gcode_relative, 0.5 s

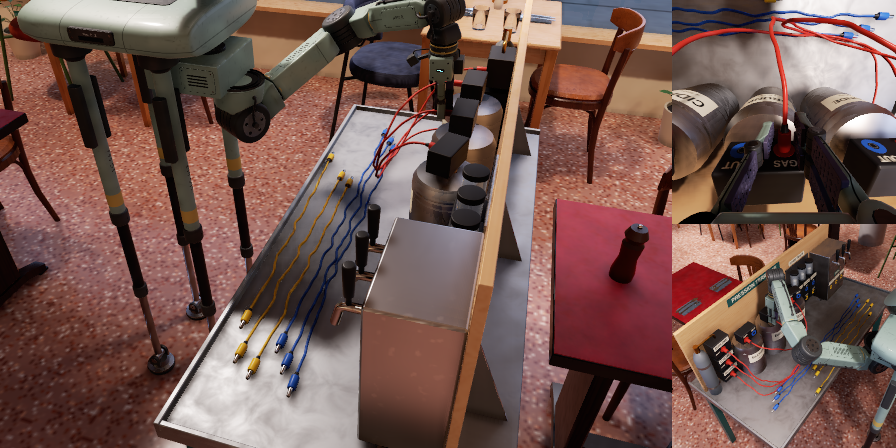R 728 90 264, 8 7 -99, -1 100 7, 25. Base. Camera 877 -1232 922, -24 75 -62, 95 30 0

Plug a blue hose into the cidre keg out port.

G91 G1 X-25.9 Y3.0 Z20.6 A-0.4 B0.5 C1.0 S25.3
